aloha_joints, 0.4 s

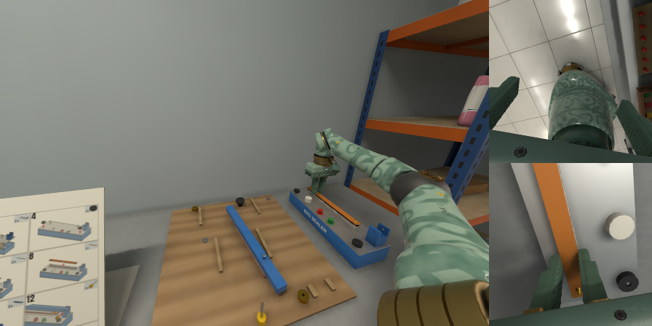R joints 143 89 -112 65 -138 126 -38, 418 -693 83, 1 0 -100, 50 87 1, 19. L joints 61 97 -33 144 142 -115 118, 330 350 63, -7 -1 -100, 49 -87 -3, 110. Torso joints 151. Base. Head -46 20. Camera 223 -67 421, 65 -67 -35, -72 -70 0
[1.061, 1.685, -0.574, 2.512, 2.481, -2.012, 2.062, 1.00, 2.489, 1.547, -1.953, 1.143, -2.417, 2.197, -0.664, 0.17, 0.151, 0.000, 0.000, 0.000, -0.800, 0.355]

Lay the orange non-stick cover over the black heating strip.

[1.061, 1.685, -0.574, 2.512, 2.481, -2.011, 2.062, 1.00, 2.478, 1.550, -1.956, 1.145, -2.399, 2.175, -0.650, 0.31, 0.151, 0.000, 0.000, 0.000, -0.799, 0.355]
